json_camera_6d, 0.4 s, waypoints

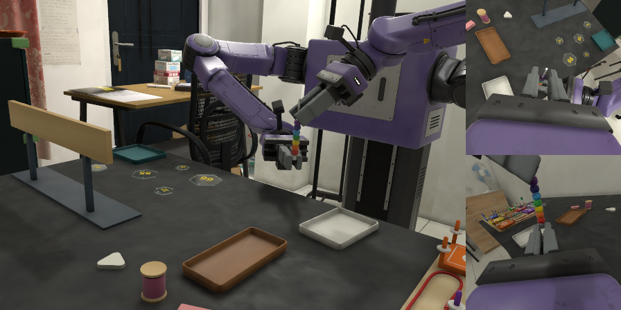R 120 12 788, 5 29 -96, -100 -2 -6, 9. L 128 -76 752, -76 64 8, -17 -32 93, 22. Camera 320, 4 -96 -29
{"right": {"position": [0.120, 0.012, 0.788], "rotation": [0.040, -0.958, -0.285, -0.998, -0.024, -0.058], "gripper": 0.009}, "left": {"position": [0.128, -0.076, 0.752], "rotation": [-0.626, -0.695, -0.353, -0.169, -0.321, 0.932], "gripper": 0.022}}

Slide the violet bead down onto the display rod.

{"right": {"position": [0.118, 0.014, 0.794], "rotation": [0.011, -0.928, -0.372, -1.000, -0.004, -0.020], "gripper": 0.000}, "left": {"position": [0.178, -0.067, 0.707], "rotation": [-0.624, -0.702, -0.343, -0.157, -0.317, 0.935], "gripper": 0.022}}
